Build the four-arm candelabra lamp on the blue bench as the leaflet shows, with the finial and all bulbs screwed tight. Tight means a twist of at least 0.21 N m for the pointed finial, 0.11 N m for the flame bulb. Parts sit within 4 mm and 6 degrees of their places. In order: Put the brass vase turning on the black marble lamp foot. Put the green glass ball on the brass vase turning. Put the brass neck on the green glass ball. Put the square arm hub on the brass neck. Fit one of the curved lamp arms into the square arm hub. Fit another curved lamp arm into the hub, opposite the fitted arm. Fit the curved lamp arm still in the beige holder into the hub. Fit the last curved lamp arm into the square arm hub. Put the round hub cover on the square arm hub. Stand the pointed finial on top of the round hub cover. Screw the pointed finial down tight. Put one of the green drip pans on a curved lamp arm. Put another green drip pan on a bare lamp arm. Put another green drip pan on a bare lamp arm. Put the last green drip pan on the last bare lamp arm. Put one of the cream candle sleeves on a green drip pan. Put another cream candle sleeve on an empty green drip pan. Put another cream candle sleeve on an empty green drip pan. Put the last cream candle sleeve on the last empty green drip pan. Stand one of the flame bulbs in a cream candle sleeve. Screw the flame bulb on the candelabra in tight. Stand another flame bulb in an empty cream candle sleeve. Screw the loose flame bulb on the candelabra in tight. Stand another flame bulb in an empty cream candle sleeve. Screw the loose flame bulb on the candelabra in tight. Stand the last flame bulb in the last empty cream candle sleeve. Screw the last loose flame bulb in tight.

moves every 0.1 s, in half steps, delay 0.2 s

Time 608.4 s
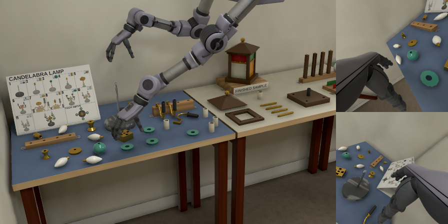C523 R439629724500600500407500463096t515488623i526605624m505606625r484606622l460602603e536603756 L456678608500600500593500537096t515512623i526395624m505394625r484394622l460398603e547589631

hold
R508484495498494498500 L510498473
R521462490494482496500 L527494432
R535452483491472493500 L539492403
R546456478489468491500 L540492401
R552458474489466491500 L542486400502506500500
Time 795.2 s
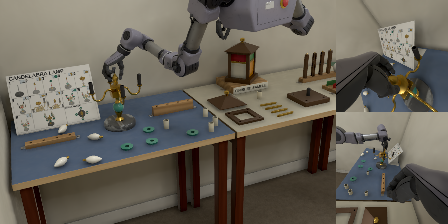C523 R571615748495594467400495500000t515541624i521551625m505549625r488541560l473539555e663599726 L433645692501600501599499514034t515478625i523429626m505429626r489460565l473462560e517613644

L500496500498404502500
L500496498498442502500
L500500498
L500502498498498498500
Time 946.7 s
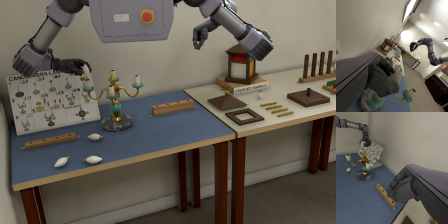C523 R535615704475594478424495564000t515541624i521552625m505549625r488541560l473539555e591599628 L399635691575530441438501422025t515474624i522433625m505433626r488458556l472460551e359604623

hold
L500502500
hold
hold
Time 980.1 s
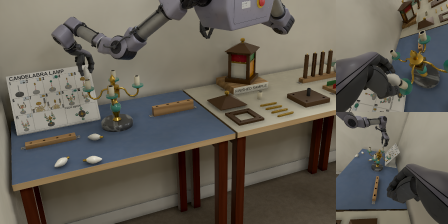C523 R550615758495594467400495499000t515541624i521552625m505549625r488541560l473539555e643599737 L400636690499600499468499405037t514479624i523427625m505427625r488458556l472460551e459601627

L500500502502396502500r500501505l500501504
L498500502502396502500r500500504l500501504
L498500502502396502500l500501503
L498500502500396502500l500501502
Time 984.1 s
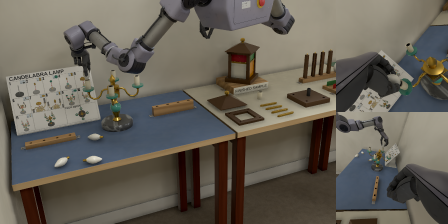C523 R550615758495594467400495500000t515541624i521552625m505549625r488541560l473539555e643599737 L400636690499600499494499400024t518473624i522434625m505434625r488457556l472460552e462604623

hold
Lt495480493
hold
hold
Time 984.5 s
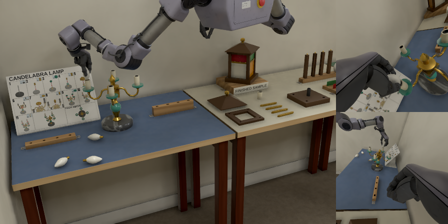C523 R550615758495594467400495499000t515541624i521552625m505549625r488541560l473539555e643599737 L400636690500600500486500401023t519473624i522434625m505435625r488457556l472460551e461603624

Lt494480494
L500500498
L500500496t493480494
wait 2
Lt492481494
hold
L500500498498514500500
L498500498498536500500
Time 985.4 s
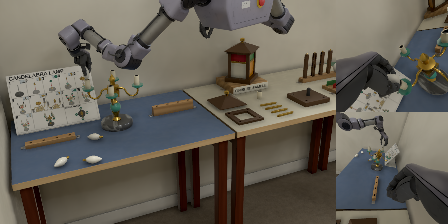C523 R550615758495594467400495499000t515541624i521552625m505549625r488541560l473539555e643599737 L400636690500600500486500401024t518473624i522434625m505434625r488457556l472460551e461603624

L498500498500540500500
L500500498500524500500
Lt494482494
hold
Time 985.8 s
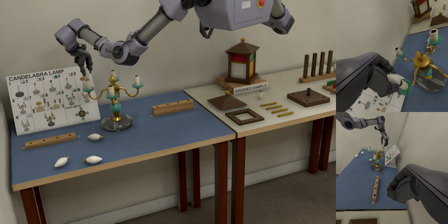C523 R550615758495594467400495499000t515541624i521552625m505549625r488541560l473539555e643599737 L400636690499600500467500406024t516472624i522433626m505434625r488457556l472460551e458599628

hold
L500502498500524500500
L500502496498544500500
L500500498498534498500t493481494
L504502496498516498500t498482494i499515496
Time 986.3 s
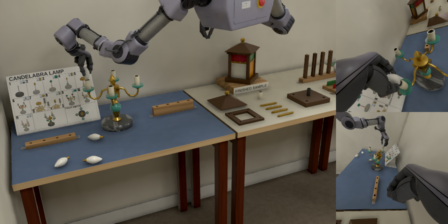C523 R550615758495594467400495500000t515541624i521552625m505549625r488541560l473539555e643599737 L400636690499600501458500409024t514472624i522433626m505434625r488457556l472460551e456595632

L504502496
Lt504483496m500506498
hold
Lt502490498i499510498m500504499
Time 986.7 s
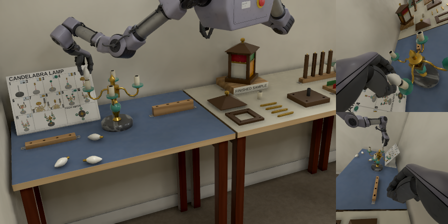C523 R550615758495594467400495499000t515541624i521552625m505549625r488541560l473539555e643599737 L399636690499600500448500415022t509471623i522433626m505436625r488457556l472460551e455593634

Lt500497499i500502499m500501499
Lt499500500i500499500m500499500
Lt499500500
L504502498500500500500t500500499i500499500m500499500
Lt500500499i500499500
Lt500503500i500496500m500497500
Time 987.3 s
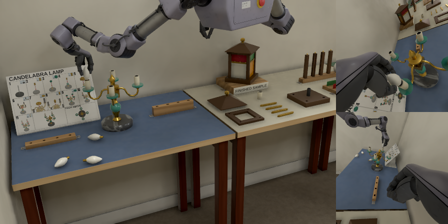C523 R550615758495594467400495499000t515541624i521552625m505549625r488541560l473539555e643599737 L400636690500600500448499415026t508474624i522431626m505434625r488457556l472460551e455594634

Lt503507501i501494500m500492500r500501504l500501503
Lt506508501i500496500m500491500r500502506l501503505
Lt505504500m500495500r500503507l501502506
Lt503501500m500499500r500501505l500501505
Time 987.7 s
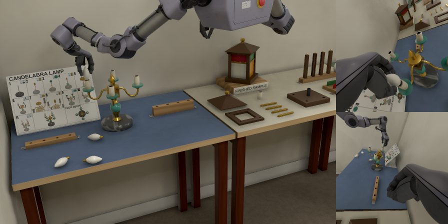C523 R550615758495594467400495499000t515541624i521552625m505549625r488541560l473539555e643599737 L400636690500600500448499415036t510478624i523426626m505428625r488458558l472460552e455594634

Lt502499500i500500499m500501500r500500504l500500504
hold
Lr500500502
hold
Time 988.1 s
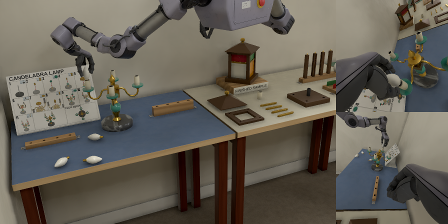C523 R550615758495594467400495499000t515541624i521552625m505549625r488541560l473539555e643599737 L400636690499600500448499415040t515480624i523426625m505426625r489460565l473462559e455594634

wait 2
L502456498500498500500t500502500i500499500m500499500
L503418488500494500500t500505500i500495500m500495500
L505428456500486502500
L514466421500480502500
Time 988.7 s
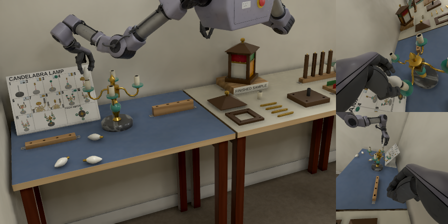C523 R550615758495594467400495500000t515541624i521552625m505549625r488541560l473539555e643599737 L400628689499600500449499414043t515482624i523424625m505424625r489460566l473462559e454594631

L522510400500480500500
L521536402502480500500
L521552402502480500500
L521556406500480502500
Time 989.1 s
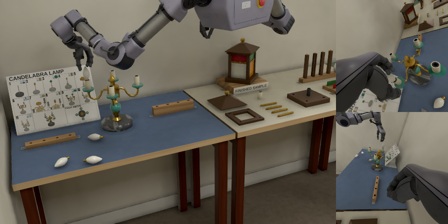C523 R550615758495594467400495500000t515541624i521552625m505549625r488541560l473539555e643599737 L404627671497600500462499408049t515485624i523421625m505421625r489460566l473462559e456598604

L519560410500480502500
L517564412502480502500
L517568412502480502500
L516566417502480502500
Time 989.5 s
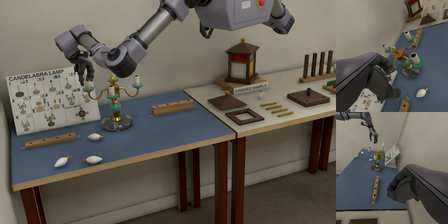C523 R550615758495594467400495500000t515541624i521552625m505549625r488541560l473539555e643599737 L408639652496600499476498403049t515485624i523421625m505421625r489460566l473462559e461592575

L516568419502482502500
L515570415500480502500
L516572417500480502500
L516572421500480502500
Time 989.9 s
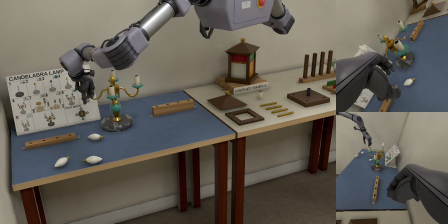C523 R550615758495594467400495500000t515541624i521552625m505549625r488541560l473539555e643599737 L411654634494600499490499400049t515485624i523421625m505421625r489460566l473462559e464578558

L516576421500480502500
L516574423500480502500
L514574425500480502500
L514578425500480504500
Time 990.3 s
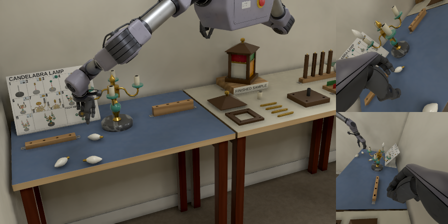C523 R550615758495594467400495500000t515541624i521552625m505549625r488541560l473539555e643599737 L415669618493600499505499400049t515485624i523421625m505421625r489460566l473462559e468574552

L513582431500480504500
L511580441500482502500
L507550465
L503518486500496500500
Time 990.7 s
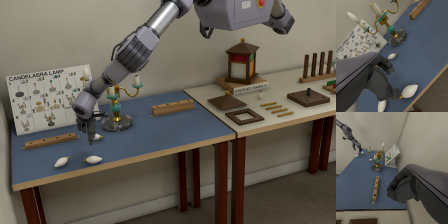C523 R550615758495594467400495499000t515541624i521552625m505549625r488541560l473539555e643599737 L417686603492600498519500402049t515485624i523421625m505421625r489460566l473462559e477584551

hold
L500500500
L500506502
L498532502
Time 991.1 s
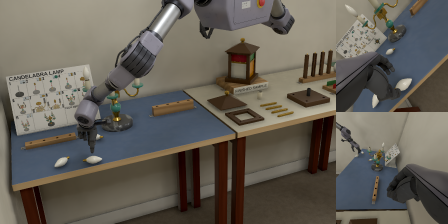C523 R550615758495594467400495499000t515541624i521552625m505549625r488541560l473539555e643599737 L418689601492600498521500402049t515485624i523421625m505421625r489460566l473462559e478586551

L500560502498500502500
L502566504
L500550502
L496532498500500500500
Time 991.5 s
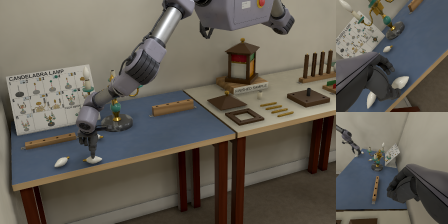C523 R551615758495594467400495499000t515541624i521552625m505549625r488541560l473539555e643599737 L418699602491600498521500402049t515485624i523421625m505421625r489460566l473462559e482596558

L498520498
L500510500
hold
hold
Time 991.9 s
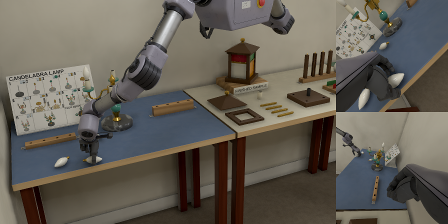C523 R550615758495594467400495499000t515541624i521552625m505549625r488541560l473539555e643599737 L418704602491600498521500402049t515485624i523421625m505421625r489460566l473462559e482601563

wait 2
Lt500496500i500503500m500503500
Lt500492500i499506500m500507500
Lt500490500i499510500m500510500
Lt500489500i499511500m500511500
Lt500490500i499511500m500511500
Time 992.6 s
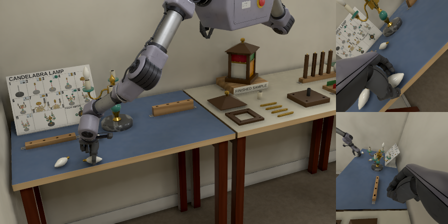C523 R550615758495594467400495499000t515541624i521552625m505549625r488541560l473539555e643599737 L418704602491600498521500402040t515480624i523425625m505425625r489460566l473462559e482601563

Lt500501500i500499500m500500499
Lt501493498i500501499m500502498r500500498l500500499
Lt502484495i500504498m500505497r500500497l500500497
Lt502480494i499508498m500508497
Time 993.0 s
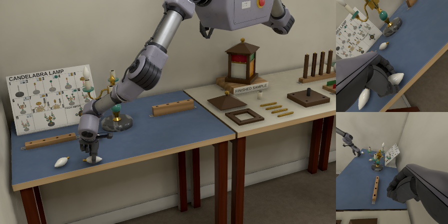C523 R550615758495594467400495499000t515541624i521552625m505549625r488541560l473539555e643599737 L418704601491600498521500402029t515475624i522431625m505431625r489460566l473462559e482600563

Lt501483495i499509498m500509497r500500497
Lt501482495i499511498m500511497r500500497l500500498
Ll500500498
Lt502482495r500500497l500500498
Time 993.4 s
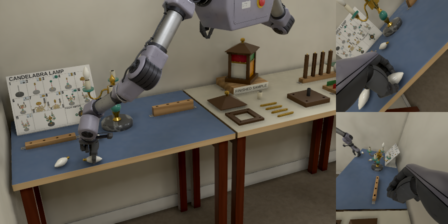C523 R550615758495594467400495499000t515541624i521552625m505549625r488541560l473539555e643599737 L418704602491600498521500402026t515472623i522432625m505431625r489460562l473462556e482601563

Ll500499498
hold
L500480502502498496500r500499498l500499498
L498446504503498490500
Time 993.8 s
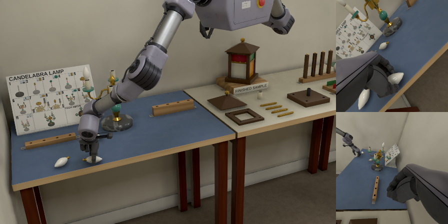C523 R550615758495594467400495499000t515541624i521552625m505549625r488541560l473539555e643599737 L418704602491600498521500402026t515473624i522433625m505432625r489460559l473462554e482601563

L499426512507496483500
L502428526512494473500r500499498l500499499
L507438538515494467500
L505440542517494467500
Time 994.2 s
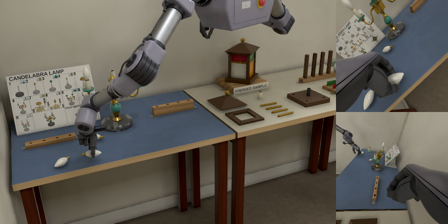C523 R550615758495594467400495499000t515541624i521552625m505549625r488541560l473539555e643599737 L418693604500600501523501403026t515473624i522433625m505432625r488459557l472461552e478591556

L505442540515492467500
L505444542515492465500
L505446544515494465500
L505446544515494467500
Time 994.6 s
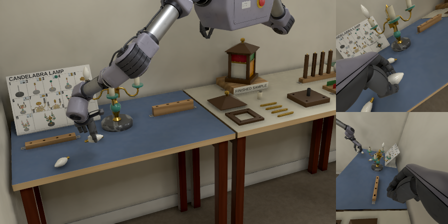C523 R550615758495594467400495499000t515541624i521552625m505549625r488541560l473539555e643599737 L420680612523596513529506405026t515473624i522433625m505432625r488458556l472460551e471586557

L507446544515492467500
L508446546515492467500
L508448546515494467500
L508448546517494465500
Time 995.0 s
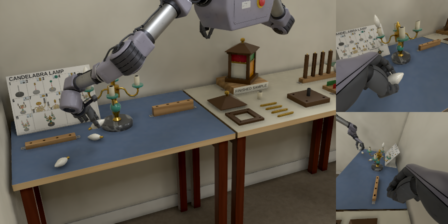C523 R550615758495594467400495499000t515541624i521552625m505549625r488541560l473539555e643599737 L422668622545586525536508407026t515473624i522433625m505432625r488458556l472460551e468585559

L508450546517492465500
L510450545515492467500
L510450547515494467500
L510452547515494467500
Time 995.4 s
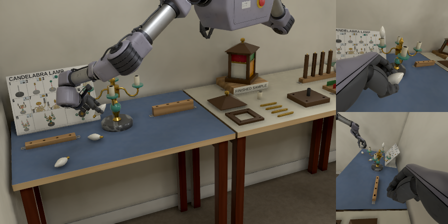C523 R550615758495594467400495499000t515541624i521552625m505549625r488541560l473539555e643599737 L425657632562569537543509410026t515473624i522433625m505432625r488458556l472460551e466587563

L510452549515492467500
L512452547515492467500
L512452549515494467500
L510454549515494467500
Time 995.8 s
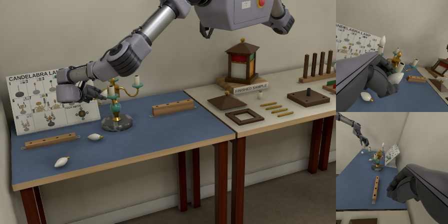C523 R550615758495594467400495499000t515541624i521552625m505549625r488541560l473539555e643599737 L427646643574548547550508413026t515473624i522433625m505432625r488458556l472460551e465589566

L510456551515492467500
L512456549515492467500
L514462551515492465500
L514470553515492465500
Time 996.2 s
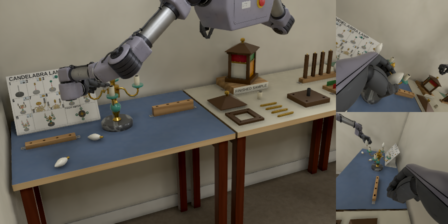C523 R550615758495594467400495499000t515541624i521552625m505549625r488541560l473539555e643599737 L430635654580524555555505417026t515473624i522433625m505432625r488458556l472460551e466593569

L511482541512494473500
L506492520
hold
L498500500500500500500
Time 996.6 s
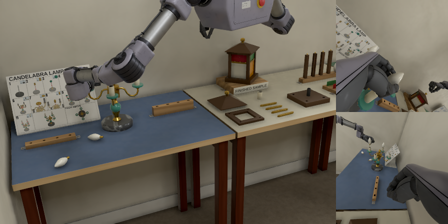C523 R550615758495594467400495499000t515541624i521552625m505549625r488541560l473539555e643599737 L432629663581501559559501419026t515473624i522433625m505432625r488458556l472460551e468597572

hold
hold
hold
L500518494502500498500
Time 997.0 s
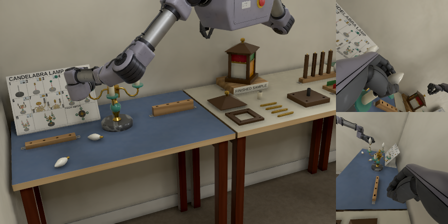C523 R550615758495594467400495499000t515541624i521552625m505549625r488541560l473539555e643599737 L432628663580501559559500420026t515473624i522433625m505432625r488458556l472460551e468597573

L499534492504500496500
L500530494504500496500
L500516498
L500508500
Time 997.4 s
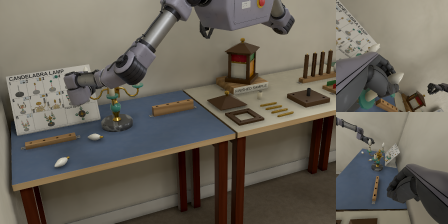C523 R551615758495594467400495499000t515541624i521552625m505549625r488541560l473539555e643599737 L432633662580498559560501420026t515473624i522433625m505432625r488458556l472460551e469600576

L500506500
L500508500
L500508500
L500508500
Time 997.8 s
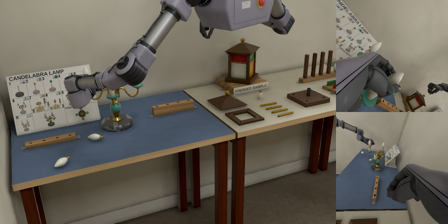C523 R550615758495594467400495499000t515541624i521552625m505549625r488541560l473539555e643599737 L432635662580498559559501420026t515473624i522433625m505432625r488458556l472460551e469601577

L500506500
hold
hold
L500500500498500502500t502486497i499508498m500508498r500499500
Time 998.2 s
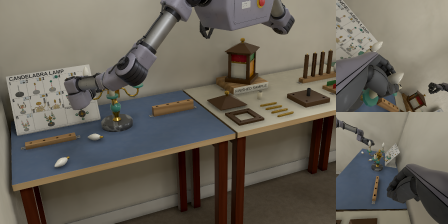C523 R550615758495594467400495499000t515541624i521552625m505549625r488541560l473539555e643599737 L432636662580498559559501420026t515473624i522432625m505432625r488458556l472460551e469602578

L500498500496500504500t500495499i500503499m500503499
L500496500491500513500t500501500i500499500m500499500r500501500
L500494500484498521500r500501500
L500494500478498528500i500499500m500499500
L502494500476498530500t500500499i500499500m500499500
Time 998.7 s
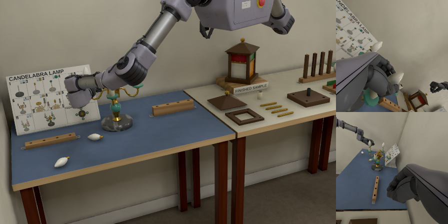C523 R550615758495594467400495499000t515541624i521552625m505549625r488541560l473539555e643599737 L432636662580506559559501420029t515475624i522431625m505431626r488458556l472460551e469599574

L502492502476496532500t500503500i500497500m500497500
L502492502476494532500t500504500i500496500m500496500
L502494500476494530500m500497500
L502494500476492530500r500501504l500501503
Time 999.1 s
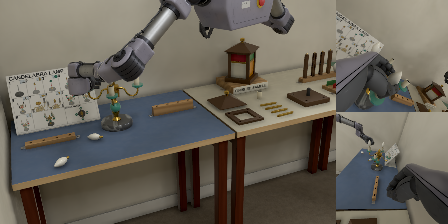C523 R550615758495594467400495499000t515541624i521552625m505549625r488541560l473539555e643599737 L432636662575533558561500421033t515477624i523429625m505429626r488458556l472460551e467590565

L502494502476492530500r500502506l501502505
L504494502476490530500r500502506l501502506
L504496502478490524500r500501506
L504496504482492521500l500500503
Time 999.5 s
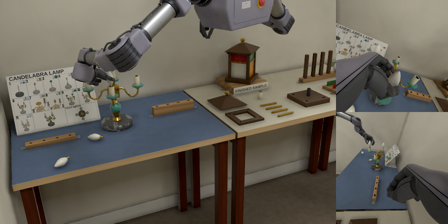C523 R550615758495594467400495500000t515541624i521552625m505549625r488541560l473539555e643599737 L432635662562558553566500424037t515479624i523427625m505426626r489460560l473462555e465579557

L504496504483492519500r500499503l500500502
L504496502485492517500
L504498502483490515500r500500501
L504498504481490517500
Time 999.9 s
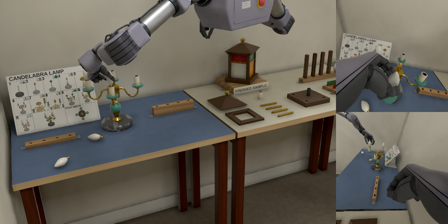C523 R550615758495594467400495500000t515541624i521552625m505549625r488541560l473539555e643599737 L432635663549573548570500429038t515479624i523427625m505426626r489460565l473462559e466576554

L504498504479488520500
L504498504476486522500
L504498504474482524500
L502498504474482524500
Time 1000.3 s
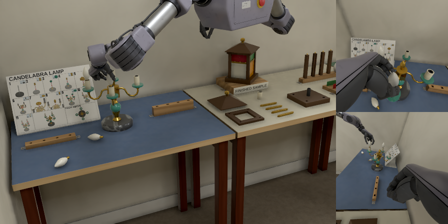C523 R550615758495594467400495499000t515541624i521552625m505549625r488541560l473539555e643599737 L432635663535585540575500434038t515479624i523427625m505426626r489460566l473462559e473586555

L502498504472482522500
L502498506471482520500
L505500508471482518500
L504502506469482516500
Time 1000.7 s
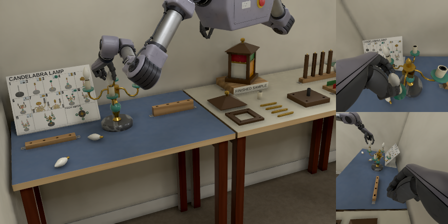C523 R550615758495594467400495499000t515541624i521552625m505549625r488541560l473539555e643599737 L432635663516595525584501445038t515479624i523427625m505426626r489460566l473462559e488609570

L504500506467480515500
L505502508469480512500
L504502506481478508500
L502502502490476503500
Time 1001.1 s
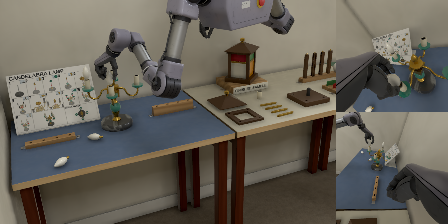C523 R550615758495594467400495499000t515541624i521552625m505549625r488541560l473539555e643599737 L432634663502600506591501458038t515479624i523427625m505426626r489460566l473462559e504625600

L500502500496474500500
L500502502498472500500
L500502502500472500500
L500502500500476500500
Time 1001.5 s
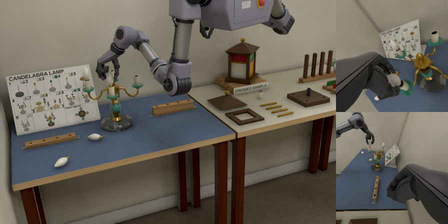C523 R550615758495594467400495499000t515541624i521552625m505549625r488541560l473539555e643599737 L433635664500600500597500476038t515479624i523427625m505426626r489460566l473462559e510627612

L500500500500484500500
hold
hold
hold
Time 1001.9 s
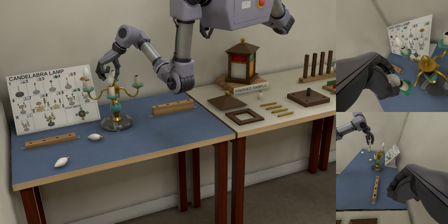C523 R550615758495594467400495499000t515541624i521552625m505549625r488541560l473539555e643599737 L433635664500600501600500490038t515479624i523427625m505426626r489460566l473462559e512627616

Lt500498501i500504500m500504500
L498500500t500496501i499505500m500506500
L498500500498502500500t500496500i499505500
Lt500495500i500505500m500505500
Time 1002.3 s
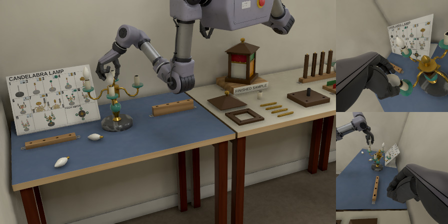C523 R550615758495594467400495499000t515541624i521552625m505549625r488541560l473539555e643599737 L433635664500600501600500490033t515478625i523430626m505430626r489460566l473462559e512627616

L500500500500504500500t500496499i500501499m500501499
L500500500502508500500t501491498i500503499m500503498r500500498l500500498
L500500500500514500500t501486496i500505498m500505497r500500497
L500498500500528500500t501485496i499506499m500507498r500500497l500500497
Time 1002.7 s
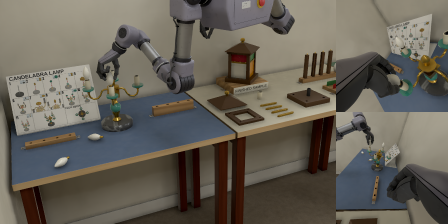C523 R550615758495594467400495499000t515541624i521552625m505549625r488541560l473539555e643599737 L433635664500600500599500487027t515475624i522433625m505433625r489460566l473462559e512627615

L500498500500558500500i499508498m500507498r500500497
L500500498500588500500m500508498r500500497l500500498
L500500498500602500500r500500497l500500498
L502500500500606498500r500500497l500500498
